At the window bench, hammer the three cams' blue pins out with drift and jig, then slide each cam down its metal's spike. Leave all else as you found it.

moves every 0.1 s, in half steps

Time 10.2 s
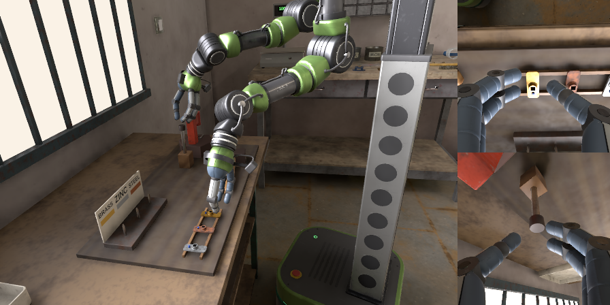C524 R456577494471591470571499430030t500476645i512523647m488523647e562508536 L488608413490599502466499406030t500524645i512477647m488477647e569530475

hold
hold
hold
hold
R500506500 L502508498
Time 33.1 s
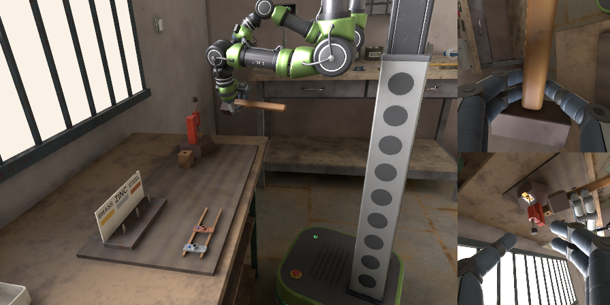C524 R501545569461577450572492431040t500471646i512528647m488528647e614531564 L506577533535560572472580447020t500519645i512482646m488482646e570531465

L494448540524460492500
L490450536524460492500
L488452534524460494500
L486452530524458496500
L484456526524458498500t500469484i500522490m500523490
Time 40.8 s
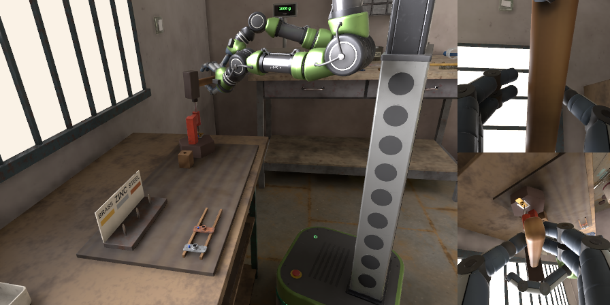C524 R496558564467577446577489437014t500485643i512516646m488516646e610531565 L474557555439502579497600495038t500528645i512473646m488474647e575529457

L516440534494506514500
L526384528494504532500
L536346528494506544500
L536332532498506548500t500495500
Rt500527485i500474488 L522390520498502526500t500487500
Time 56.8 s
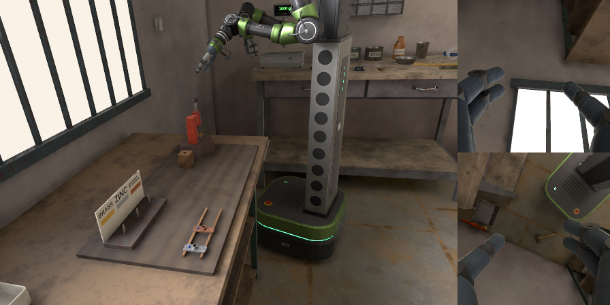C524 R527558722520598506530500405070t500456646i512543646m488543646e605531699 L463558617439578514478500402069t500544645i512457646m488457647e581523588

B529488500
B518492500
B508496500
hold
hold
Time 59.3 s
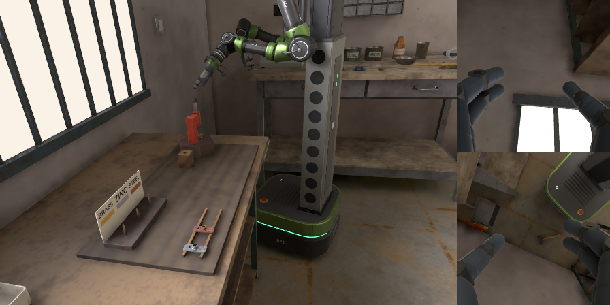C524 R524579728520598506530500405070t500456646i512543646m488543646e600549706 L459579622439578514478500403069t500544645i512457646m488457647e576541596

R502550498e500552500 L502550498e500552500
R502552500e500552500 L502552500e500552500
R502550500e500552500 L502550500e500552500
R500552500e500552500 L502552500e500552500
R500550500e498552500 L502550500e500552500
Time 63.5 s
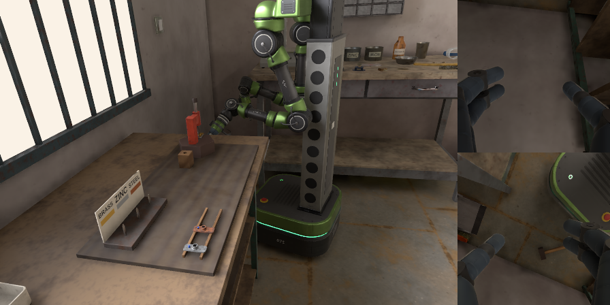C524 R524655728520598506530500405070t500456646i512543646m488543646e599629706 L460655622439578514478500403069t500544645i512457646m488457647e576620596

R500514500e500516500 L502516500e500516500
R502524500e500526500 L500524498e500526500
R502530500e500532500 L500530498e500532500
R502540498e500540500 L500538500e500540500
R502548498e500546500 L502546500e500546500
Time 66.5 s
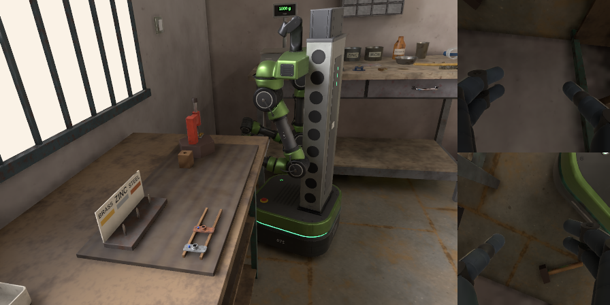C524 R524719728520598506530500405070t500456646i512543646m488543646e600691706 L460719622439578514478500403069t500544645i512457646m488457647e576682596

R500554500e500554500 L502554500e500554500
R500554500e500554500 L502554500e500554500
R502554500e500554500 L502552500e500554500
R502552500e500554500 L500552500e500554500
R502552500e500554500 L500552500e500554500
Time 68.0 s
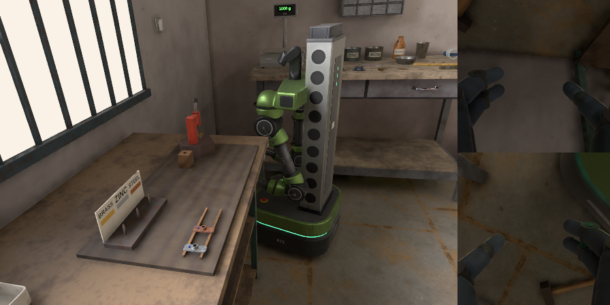C524 R524751728520598506530500405070t500456646i512543646m488543646e599724706 L460751622439578514478500403069t500544645i512457646m488457647e576716596

R500512498e500512500 Le500512500
R500506500
L500502500
hold
hold
hold
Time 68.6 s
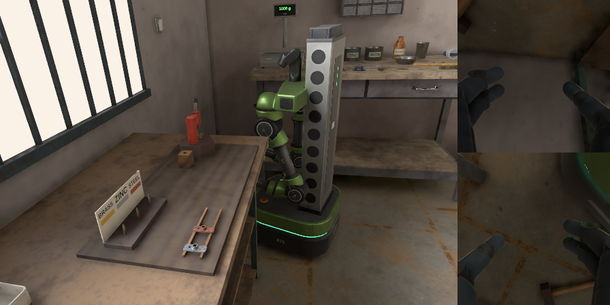C524 R524753728520598506530500405070t500456646i512543646m488543646e599726706 L460753622439578514478500403069t500544645i512457646m488457647e576718596

L498506508500504500500t500495500i500505500m500505500
L494516520498508498500t500488500i500512500m500512500
L484534540498518496500t500488500i500512500m500512500
L477552560496526492500t500497500i500503500m500503500
L471568576496532488500t500486497i500511498m500511498
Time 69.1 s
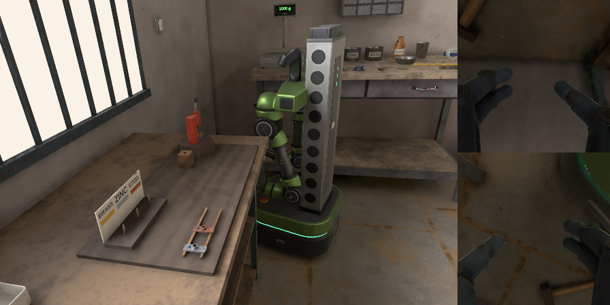C524 R524753728520598506530500405070t500456646i512543646m488543646e599726706 L457759629443580519467499405050t500534645i512467647m488467647e572719596

L469578586496536486500t500497500i500502500m500502500
L469584592496538482500t500485497i500511498m500512498
L471586594494540480500t500503501i500499501m500499501
L473586594494540476500
L475586594492540474500m500496501
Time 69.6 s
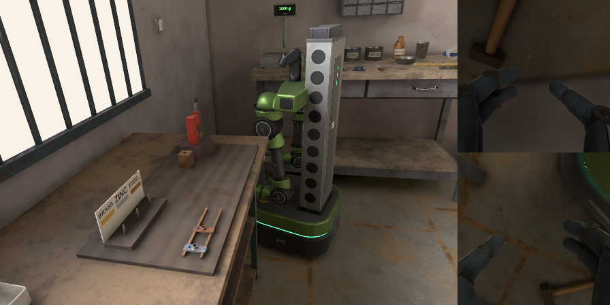C524 R524753728520598506530500405070t500456646i512543646m488543646e599726706 L451777649462588529443502418039t500528645i512472646m488472647e558724602

L477586594490540470500
L479586596490540468500
L483584598488542462500
L487582600486542460500
L491576598484542456500
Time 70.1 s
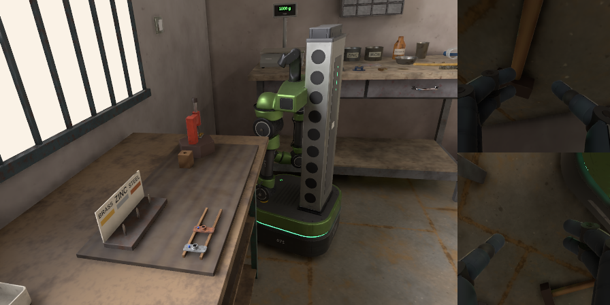C524 R524753728520598506530500405070t500456646i512543646m488543646e599726706 L448796670495596528423514438042t500530645i512471647m488471647e536726615

L493568592482540456500
L497554578484534460500
L501538562486528468500
L504524542490518476500
L502514528494512484500
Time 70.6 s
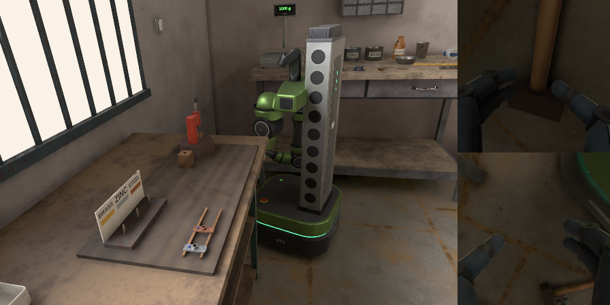C524 R524753728520598506530500405070t500456646i512543646m488543646e599726706 L448806684525596516417529453042t500530645i512471647m488471647e514720632

hold
hold
hold
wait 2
L500500500
L498502502
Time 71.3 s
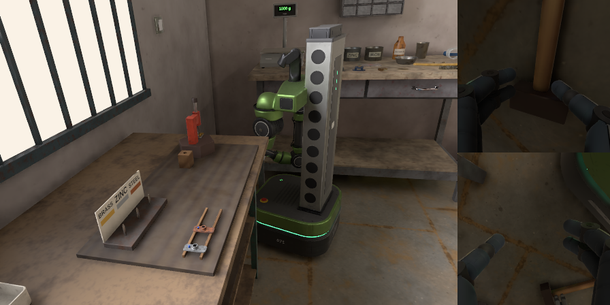C524 R524753728520598506530500405070t500456646i512543646m488543646e599726706 L448807685527595515416531455042t500530645i512471647m488471647e511718635

hold
hold
hold
hold
L500508498498500504500
L502518498496500506500
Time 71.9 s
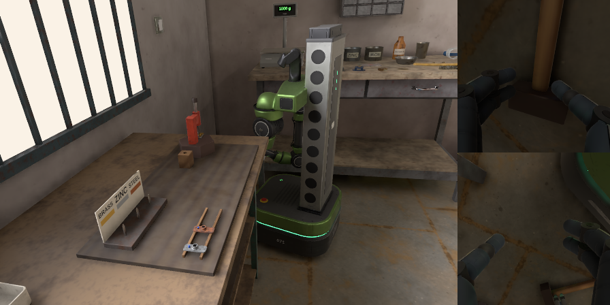C524 R524753728520598506530500405070t500456646i512543646m488543646e599726706 L448808685526595514416530454042t500530645i512471647m488471647e511718636

L504530496496500510500
L502536496494500512500
L502538496496498510500
L502532498496498508500
L502526500
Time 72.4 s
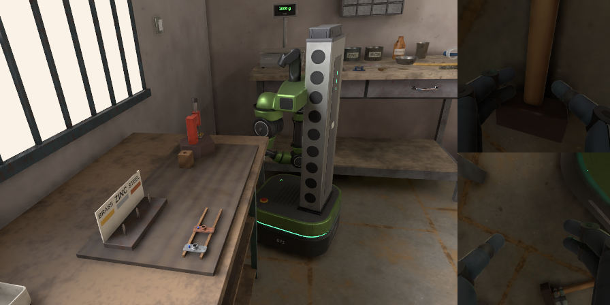C524 R524753728520598506530500405070t500456646i512543646m488543646e599726706 L448816684520597511415523453042t500530645i512471647m488471647e510717637

L500518500
L500512500
hold
hold
Lt500496500i500504500m500504500
L500498500i500505500m500505500
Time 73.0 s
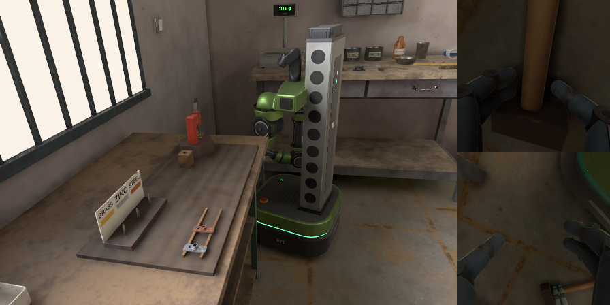C524 R524753728520598506530500405070t500456646i512543646m488543646e599726706 L448818684520597511415522453039t500528645i512472647m488473647e509716638

Lt500496500i500505500m500505500
Lt500496500i500505500m500505500
Lt500496500i500505500m500505500
Lt500496500i500505500m500505500
Lt500496500i500505500m500505500
Lt500496500i500505500m500505500
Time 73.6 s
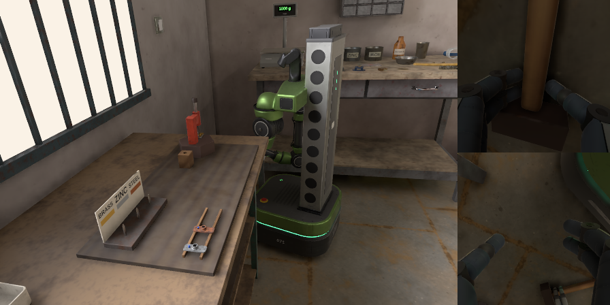C524 R524753728520598506530500405070t500456646i512543646m488543646e599726706 L448818684520597511415522453025t500522645i512480647m488480647e509716638

Lt500498501i500501500m500500499
Lt500489496i500510496m500510496
Lt500477489i500519492m500519492
Lt500469482i500526488m500527488
L500496500t500470484
L500484500502500496500i500526488
L498470500504500492500
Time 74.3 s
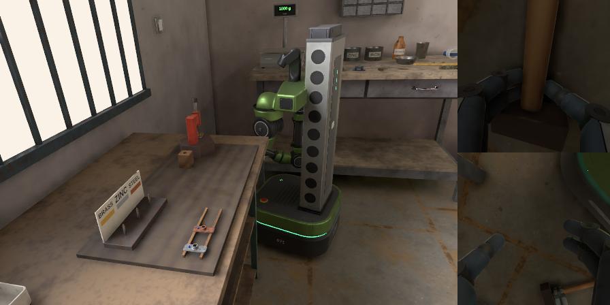C524 R524753728520598506530500405070t500456646i512543646m488543646e599726706 L448818684520597511415523453020t500519644i512482646m488482646e509716638

L494454498508492488500
L488444496510484486500
L484440492512472484500
L482446488512464484500
L484458488514460484500
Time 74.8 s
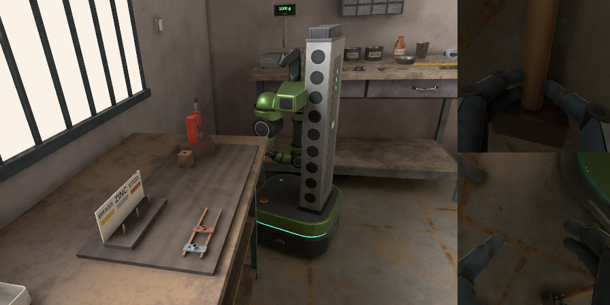C524 R524753728520598506530500405070t500456646i512543646m488543646e599726706 L447809683528594521425535444020t500519644i512482646m488482646e509717635

L486468488514458484500
L490476490516458486500
L492478492516458486500
L496484494518458488500
L498486494518458488500
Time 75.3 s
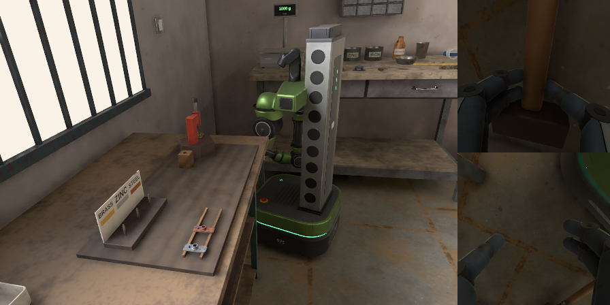C524 R524753728520598506530500405070t500456646i512543646m488543646e599726706 L445805682528587540449549429020t500519644i512482646m488482646e508718631

L502490494520458488500
L502490496522458488500
L504490498522460490500
L508490498524460492500
L510488498524462494500
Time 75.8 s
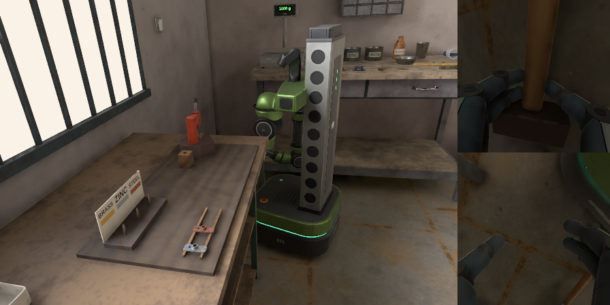C524 R524753728520598506530500405070t500456646i512543646m488543646e599726706 L445804682519577560476563426020t500519644i512483646m488483646e512720626

L512488498526460494500
L510486498528462496500
R500498498t500504500i500496500m500496500 L512482498528462498500
R494496496498498502500t500512500i500488500m500488500 L512478498530462500500
R486492494494494506500i500488500m500488500 L514474500530462502500i500523490m500523490
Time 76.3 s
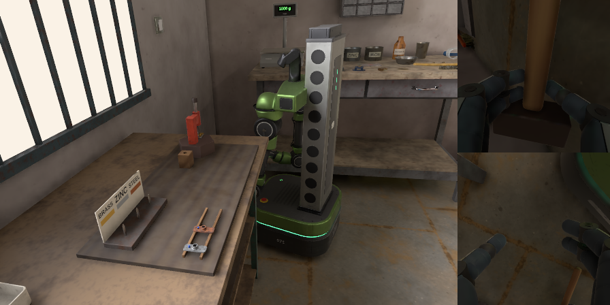C524 R523753728520598506530500405062t500460646i512539646m488539647e599726706 L447802682501563577498577437020t500520644i512483646m488483646e522724619

R470486490488488512500t500508500i500493500m500493500 L514468498530462502500
R456480486480484518500t500509498i500493499m500493499 L516462498530464504500
R442474479476480524500t500503500i500497500m500497500 L516454498532464506500
R436470477474478528500t500509498i500493499m500493499 L516446498532466508500
R434468475472478532500t500519495i500485497m500485497 L514436496532466510500
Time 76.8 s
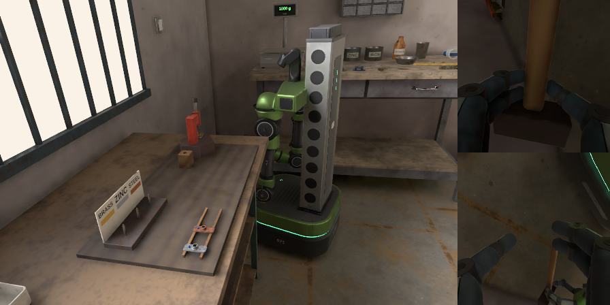C524 R514749724507600494542492410040t500472645i512528646m488529646e596726706 L450794683477545587510590457020t500521645i512484646m488484646e538726613

R432466475472478532500t500504500i500497500m500497500 L512428496532466512500
R434466475472478534500t500494502i500503501m500503501 L512416494532466514500
R434464475474480534500 L512406494532468516500
R434462475474480536500i500505501 L510394492530468518500
R434460475474482538500 L508384490530468520500
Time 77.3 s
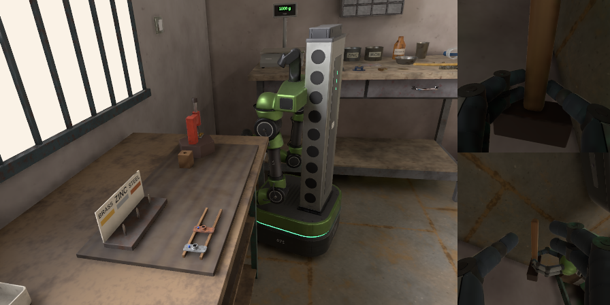C524 R499742718487596474558486420038t500472645i512527646m488527646e592726707 L452777681452522585508598480020t500521645i512484646m488484646e554725606

R434460475474482538500 L506372490530470520500
R436460475476484538500t500499500 L504366488528472522500
R438460477478486536500 L502366488524474522500
R444462479480488534500 L500378488522478520500
R456470484484492528500 L500402492516484516500
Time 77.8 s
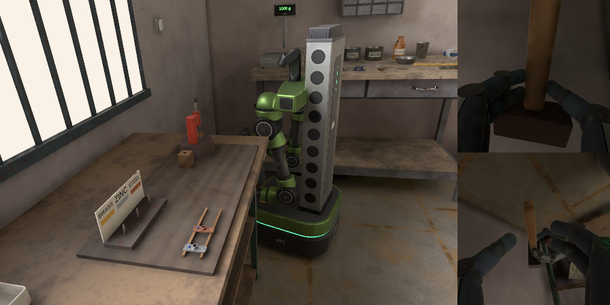C524 R485734713467583455570490430040t500471646i512528647m488527646e589726708 L452751679434498575496600499019t500521645i512485646m488485646e566722599

R470480488488494520500 L500430494512490510500
R484488494 L500460498
L500480498504498504500
hold
L500494500
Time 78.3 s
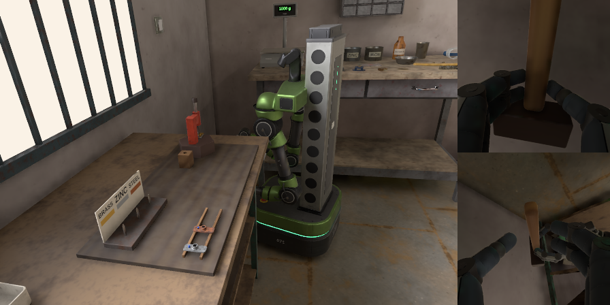C524 R480731711462578450573492432040t500471646i512528647m488527646e589726708 L452742678431492572491600504019t500521645i512485646m488485646e568721597

hold
hold
hold
R502492498 L500488500
R502486498e500488500 L500480500e500488500
R500476500e500476500 L500472500e500476500
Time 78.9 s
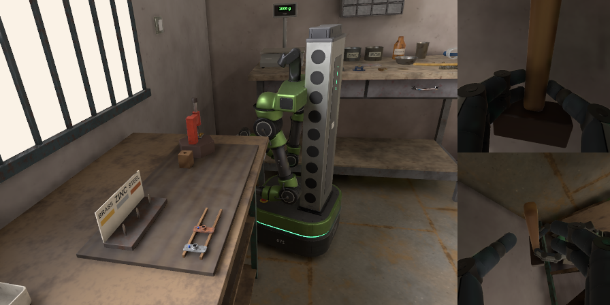C524 R481730711462578450573492432040t500471646i512528647m488527646e589725708 L452741678431491572491600504019t500521645i512485646m488485646e568721598

R500468500e502466500 L502464500e500466500
R502460500e502460500 L502458500e500460500
R502452500e500454500 L502448500e500454500
R502444500e498448500 L500440500t500468483i500521491m500521491e500450500
R500436500e496446502 L500434500e500446500
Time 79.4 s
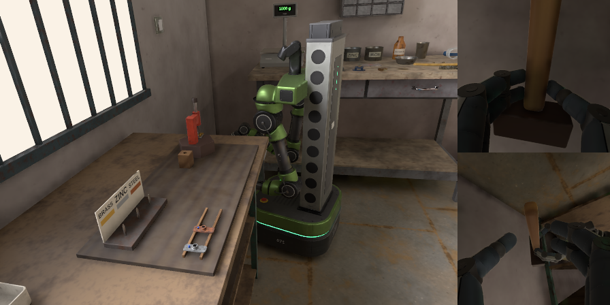C524 R481720711462578450573492432040t500471646i512528647m488527646e589717708 L452731678431491572491600504020t500521645i512485646m488485646e568712597

R500434500e494446502 L500430500e500446500
R500438500e496446500 L500434500e500446500
R502442500e498446500 L500438500e500446500
R502444500e500446500 L500442500e500446500
R502444500e500446500 L500442500e500446500
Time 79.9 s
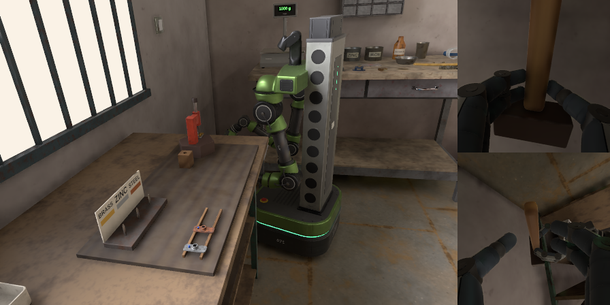C524 R480708711462578450573492432040t500471646i512528647m488527646e588705709 L452719678431491572491600504020t500521645i512485646m488485646e568700597

R502446500e500446500 L502440500e500446500
R502444500e500446500 L502440500e500446500
R500446500e502446500 L502442500e500446500
R500444498e500446500 L500440500e498446500
R500444498e500446500 L500440500e498446500
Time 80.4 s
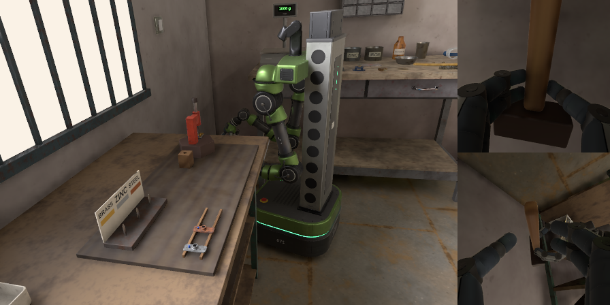C524 R480696711462578450573492432040t500471646i512528647m488527646e588694709 L452707678431491572491600504020t500522645i512485646m488485646e568689597

R502444500e500446500 L500440500e498446500
R502446500e502446500 L502442500e500446500
R502444500e500446500 L502440500e500446500
R502444500e500446500 L502440500e500446500
R502446500e500446500 L500442500e498446500
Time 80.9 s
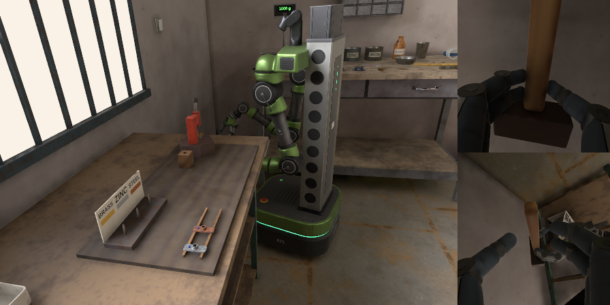C524 R480685711462578450573492432040t500471646i512528647m488527646e588682709 L452696678431491572491600504020t500522645i512485646m488485646e568677597

R502444500e500446500 L500440500e498446500
R502446500e500446500 L500440500e498446500
R502444500e500446500 L502440500e500446500
R502444500e500446500 L502440500e500446500
R502444500e500446500 L502442500e500446500
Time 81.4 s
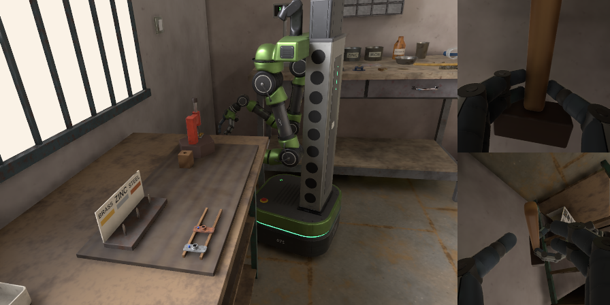C524 R480673711462578450573492432040t500471646i512528647m488527646e588671709 L452684678431491572491600504020t500522645i512485646m488485646e568666597

R502444498e500446500 L500440500e500446500
R500442498e498446500 L500438500e500446500
R500444498e500446500 L500440500e500446500
R502444500e500446500 L502440500e500446500
R502446500e500446500 L502442500e500446500
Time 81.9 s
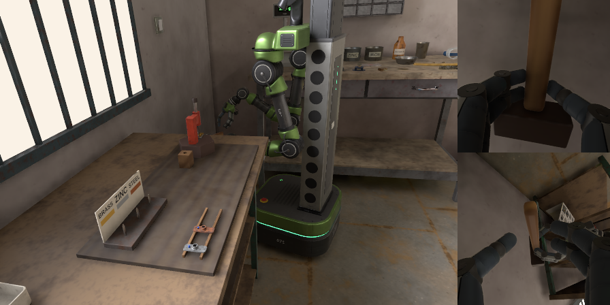C524 R480662711462578450573492432040t500471646i512528647m488527646e588659709 L452673678431491572491600504020t500522645i512485646m488485646e568654597

R502446500e500446500 L502442500e500446500
R502444500e500446500 L502440500e500446500
R502446500e500446500 L502442500e500446500
R502444500e500446500 L502440500e500446500
R502444500e500446500 L502440500e500446500
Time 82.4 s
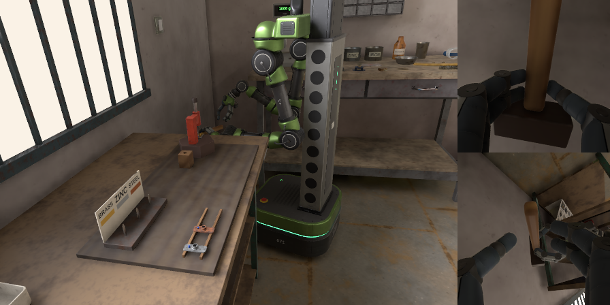C524 R480650711462578450573492432040t500471646i512528647m488527646e588648709 L452662678431491572491600504020t500522645i512485646m488485646e568643597

R502442500e500446500 L500438500e500446500
R502442500e500446500 L500438500e498446500
R502444500e500446500 L500442500e498446500
R502448500e502446500 L502444500e500446500
R502454500e504446498 L502450500e500446500
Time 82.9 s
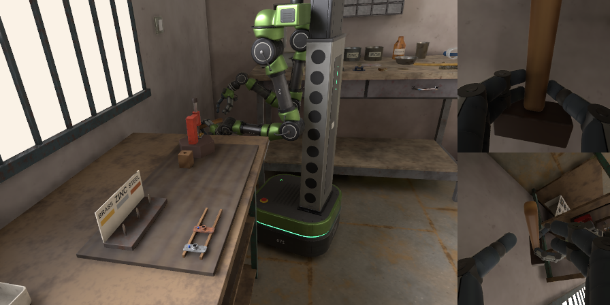C524 R480639711462578450573492432040t500471646i512528647m488527646e588636709 L452650678431491572491600504020t500522645i512485646m488485646e568632597

R502460498e506450498 L502454500e498450500
R502468498e504460498 L502464498e498460500
R502476498e502474500 L502472500e500474500
R502484500e500486500 L502480500e500486500
hold
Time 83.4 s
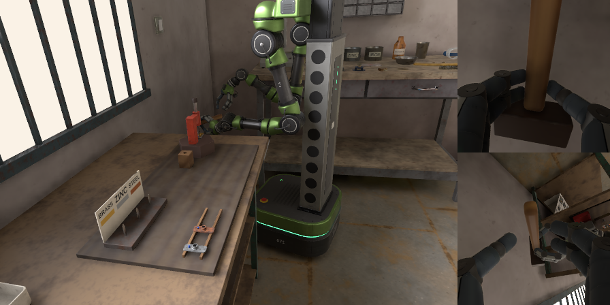C524 R480634711462578450573492432040t500471646i512528647m488527646e589628708 L452645678431491572491600504020t500522645i512485646m488485646e568624597

hold
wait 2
R502494500 L502490498
R502488500e500490500 L502484498e500492500
R502480500e500482500 L502476500e500482500
R504470500e502472500 L502466500e498472500
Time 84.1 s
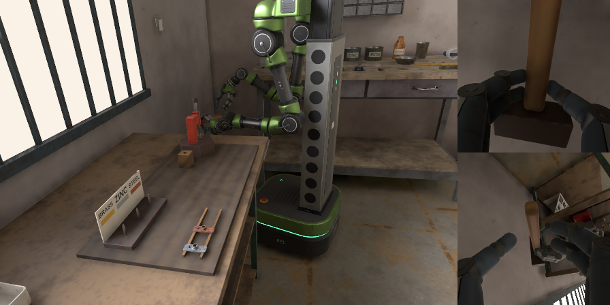C524 R480632711462578450573492432040t500471646i512528647m488527646e589627708 L452643678431491572491600504020t500522645i512485646m488485646e568622597

R504464498e502464500 L502460500e498464500
R504456498e500456500 L500452500t500467482i500520491m500520491e498458500
R502448498e498450500 L500444500e498452500
R502440500e496448502 L502436500e498448500
R502432500e494446502 L502428500e500446500
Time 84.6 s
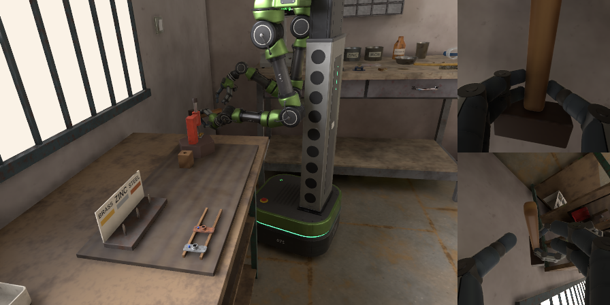C524 R480623711462578450573492432040t500471646i512528647m488527646e589618708 L452634678431491572491600504019t500521644i512485646m488485646e568613597

R502434500e494446502 L502430500e500446500
R502438500e496446502 L502434500e500446500
R502444500e498446500 L502440500e500446500
R502446500e500446500 L502442500e500446500
R502446500e500446500 L502442500e500446500
